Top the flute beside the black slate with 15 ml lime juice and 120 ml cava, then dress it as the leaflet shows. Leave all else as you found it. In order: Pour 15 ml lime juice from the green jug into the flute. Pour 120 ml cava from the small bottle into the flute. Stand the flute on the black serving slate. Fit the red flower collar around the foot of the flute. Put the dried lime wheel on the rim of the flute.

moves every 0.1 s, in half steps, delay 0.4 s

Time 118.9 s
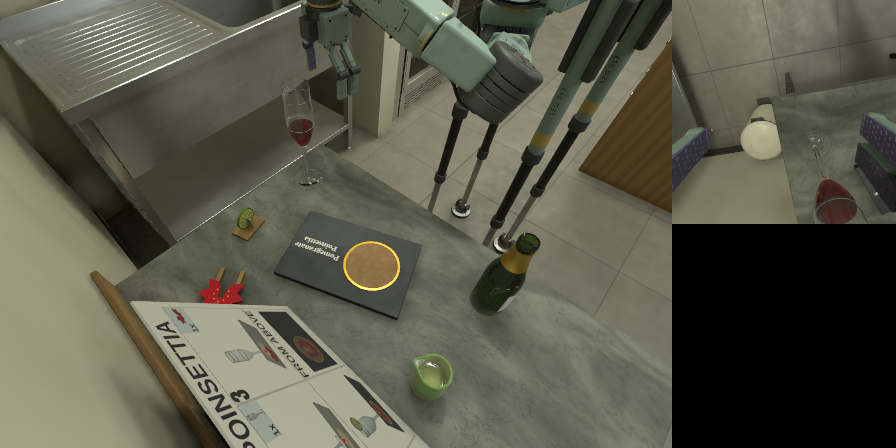C552 R490598422500600500558500418120e559575378

hold
R501498502503498498500
R504496502508492494500e506488501
R506492506512486489500e509478503
R508488509519482485500e513470505
R509486511523480484500e516466506
R511484509524478482500e512478504
R512484511524476482500e504498499
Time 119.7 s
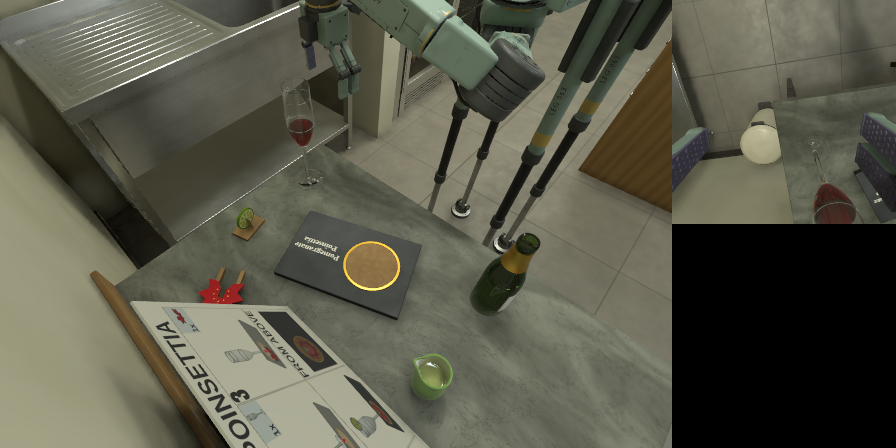C552 R491598423503600504561501421120e559575378

R511484512525476480500e501508497
R511482512525478480500
R512480514524478482500
R513480513525478483500
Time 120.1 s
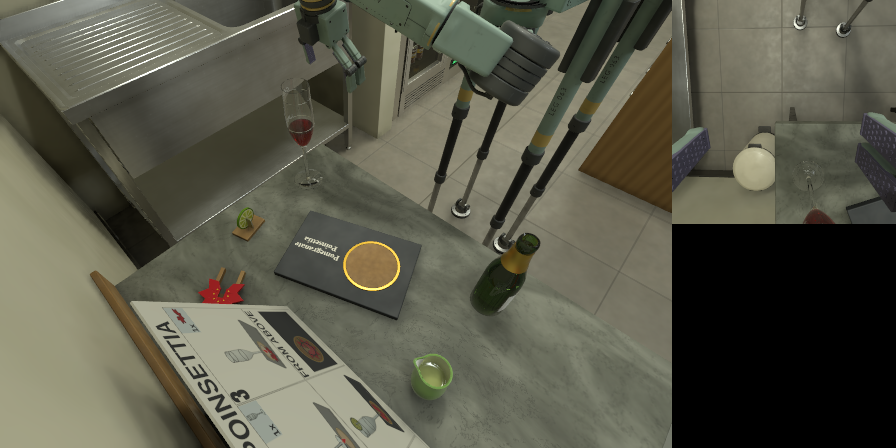C552 R493594425513597522573505432120e562569379

R513478513525476483500
R514476514524478482500
R516474516524478482500
R512478514520482484500
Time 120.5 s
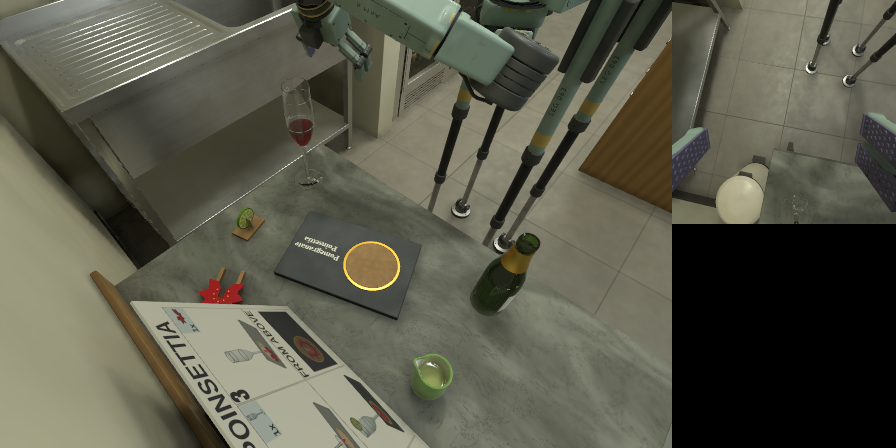C552 R495590428521588542585505447120e562570378

R509482511515486490500
R506490506508492494500
R504496502
hold
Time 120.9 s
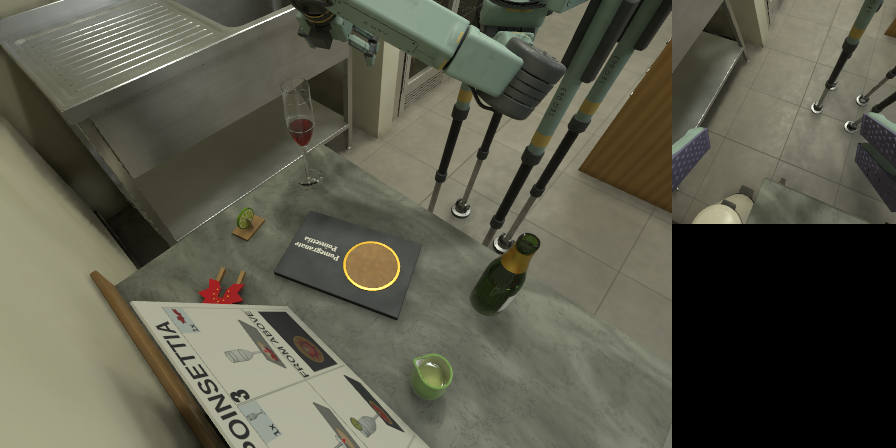C552 R498585431523577560593502463120e565573376

hold
B501501501
B503504510
B508511524
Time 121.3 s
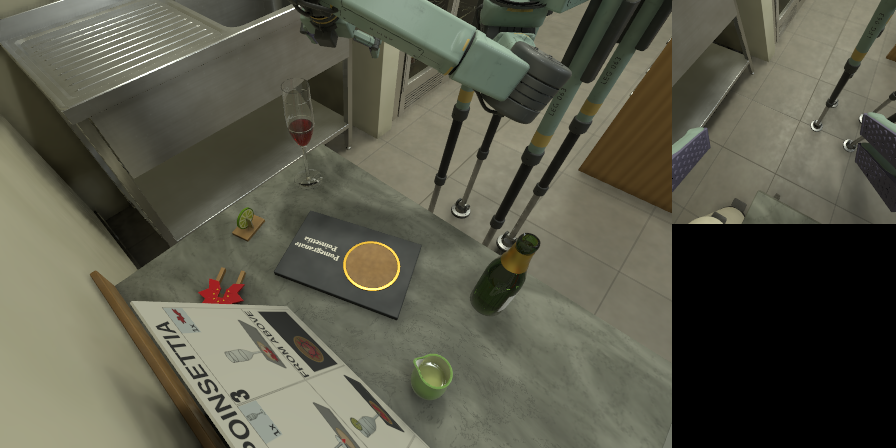C552 R500583432522572565595500468120e567574375

R501500497 B514518541
B519524553
B522528562
B523531567
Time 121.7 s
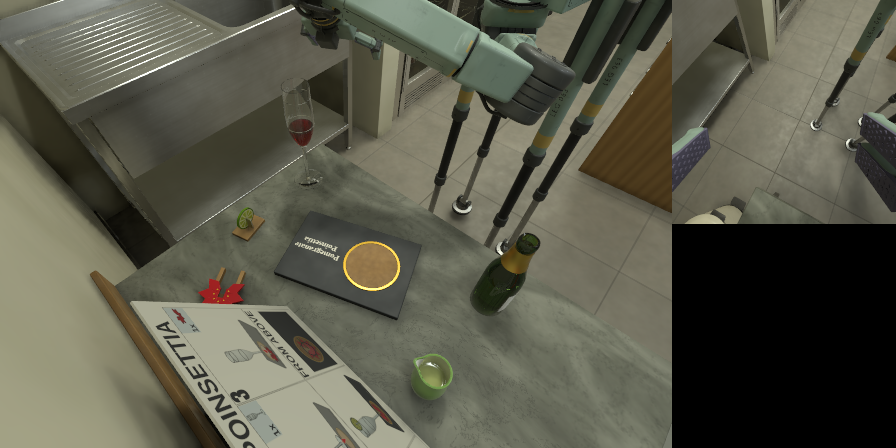C552 R501583428521573565595500469120e568574374

B522531567
B521529563
B518525554
B514519541
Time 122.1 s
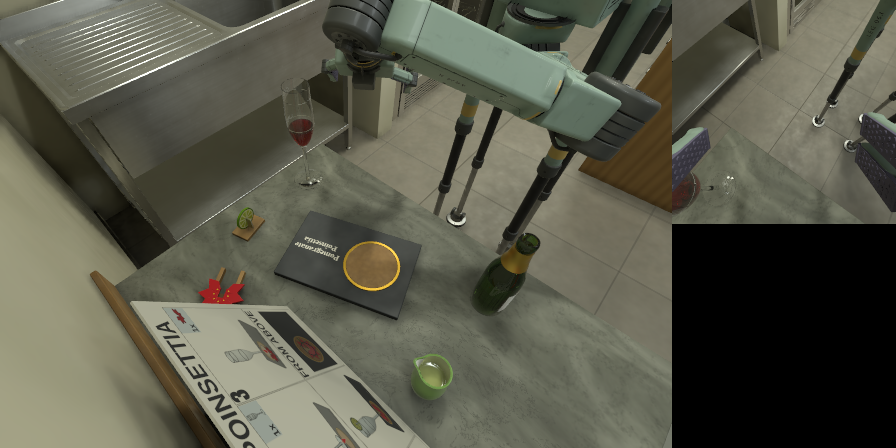C552 R513583393510572568599500485120e586574353

B509512526
B504504511
hold
hold
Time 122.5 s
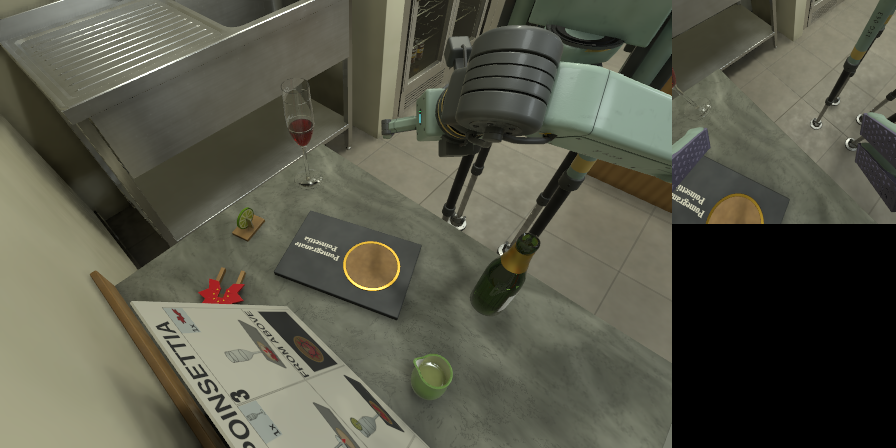C552 R533583357498572569600500503120e614574330

hold
hold
hold
hold
